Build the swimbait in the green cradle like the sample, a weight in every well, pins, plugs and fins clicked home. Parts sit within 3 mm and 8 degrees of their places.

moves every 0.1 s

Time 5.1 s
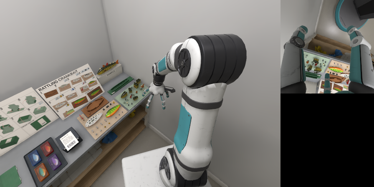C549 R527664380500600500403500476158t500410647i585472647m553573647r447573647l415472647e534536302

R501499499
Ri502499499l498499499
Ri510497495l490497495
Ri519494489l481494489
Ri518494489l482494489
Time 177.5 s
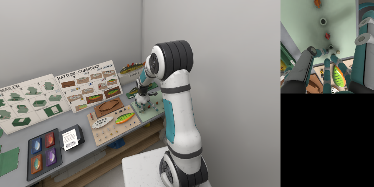C549 R504693384500600500434500425020t500482647i613463629m510514647r489515647l387464629e522550323

hold
hold
hold
R501505500
R501510500
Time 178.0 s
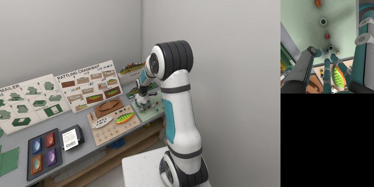C549 R505693384500600500434500425020t500482647i613463629m510514647r489515647l387464629e522550324

R501510499
R501507499
R501505499
hold
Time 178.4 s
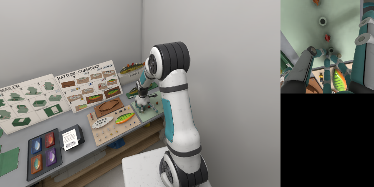C549 R505698384500600500434500425020t500482647i613463629m510514647r489515647l387464629e521552326

hold
Rt500502500m499499500r501498500
R501500499t500505500m497496500r503496500
Rt500505500r503496500
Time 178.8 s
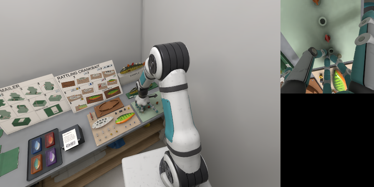C549 R505698384500600500434500425014t500485647i613463629m509512647r491512647l387464629e521553326

Rt500505500m497496500r503496500
Rt500505500m497496500r504495500
Rt500505500m497496500
Rt500500499r501499499
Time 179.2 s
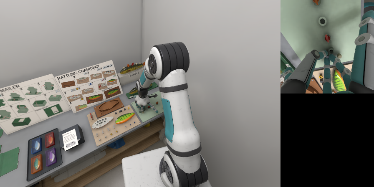C549 R505698384500600500434500425007t500489648i613463629m507510648r493509648l387464629e521553326

Rt500504497m497497497r503496497l501500501
Rt500509495i497501503m496494495r505494495l505501504
R501499500t500512493i493502506m495493494r506492494l506502505
Rt500511494i493502506l506502505
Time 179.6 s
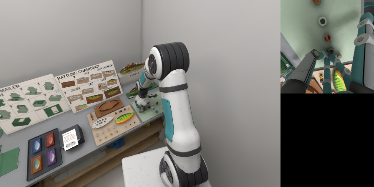C549 R505698384500600500434500425005t500490646i608465633m507509646r494509647l392465633e521553327

Rt500510494i493502505l506502505
Ri494502505l506502505
Ri494502504l506502504
Ri494502504l506502504
